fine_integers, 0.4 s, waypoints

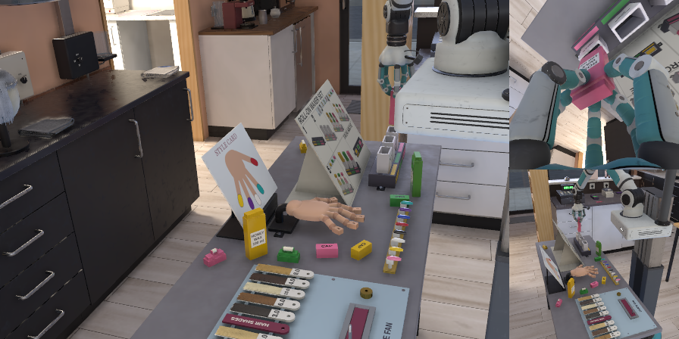R 327 -517 237, 0 0 -100, 100 1 0, 19, tips 0 -21 146, 31 -10 146, 8 13 146, -9 13 146, -31 -10 146. Base. Camera -51 1180 725, 43 -81 -40, -89 -45 -6
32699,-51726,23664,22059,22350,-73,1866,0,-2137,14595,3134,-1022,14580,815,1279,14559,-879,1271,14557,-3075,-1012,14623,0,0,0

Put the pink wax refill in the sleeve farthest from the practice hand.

33396,-52331,23036,20962,23397,39,380,0,-600,13710,937,-428,13581,415,-521,13559,-457,-512,13558,-844,-331,13582,-7,-20,1
